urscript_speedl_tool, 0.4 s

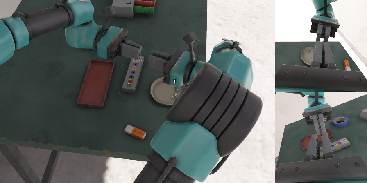R 30 654 631, -86 5 50, 51 4 86, 11. L -23 649 660, 91 6 -42, -42 -4 -91, 4. Camera 804, -2 78 62, 100 3 0

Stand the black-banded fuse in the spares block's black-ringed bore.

speedl(in_tool([-0.094, 0.013, -0.128, -0.82, -0.94, 0.40]), a=5) # right
rq_move(226) # right
speedl(in_tool([-0.129, -0.027, -0.031, 0.51, -1.23, -0.17]), a=5) # left
rq_move(255) # left
